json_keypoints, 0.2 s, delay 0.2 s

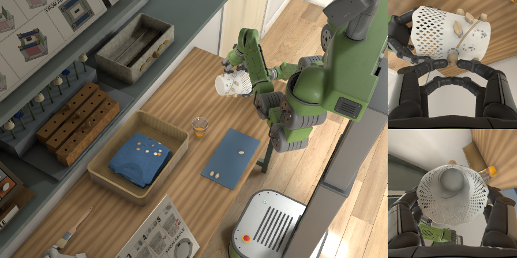R 436 -246 162, 57 81 14, -33 38 -86, 112, tips 18 -65 147, 18 64 147, -18 64 147, -18 -62 147. L 483 -217 246, 28 -20 -94, 58 82 -1, 14, tips 18 15 131, 18 -16 131, -18 -6 130, -18 6 130. Base. Camera -22 1138 1606, 28 -55 -78, -87 -49 3
{"right": {"points": [368.3, -343.1, 145.6, 458.5, -270.7, 218.9, 414.5, -220.8, 104.9], "thumb": [18.4, -64.5, 147.0], "index": [18.4, 63.5, 147.0], "middle": [-18.4, 63.6, 147.0], "ring": [-18.4, -62.3, 147.1]}, "left": {"points": [450.2, -192.3, 358.9, 493.2, -202.5, 246.0, 473.3, -230.5, 246.2], "thumb": [18.4, 14.6, 131.1], "index": [18.4, -15.8, 131.4], "middle": [-18.4, -5.8, 129.7], "ring": [-18.4, 5.8, 129.8]}, "base": [0.0, 0.0, 0.000]}

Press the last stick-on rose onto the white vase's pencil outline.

{"right": {"points": [368.8, -343.4, 145.3, 456.3, -268.3, 212.6, 417.5, -223.8, 111.6], "thumb": [18.4, -38.5, 150.0], "index": [20.4, 20.5, 148.0], "middle": [-16.4, 20.6, 148.0], "ring": [-16.4, -26.3, 148.1]}, "left": {"points": [450.3, -192.7, 355.3, 489.2, -208.8, 242.5, 477.7, -225.1, 242.6], "thumb": [18.4, 6.0, 126.2], "index": [18.4, -1.9, 124.4], "middle": [-18.4, 4.1, 124.0], "ring": [-18.4, -4.1, 124.0]}}
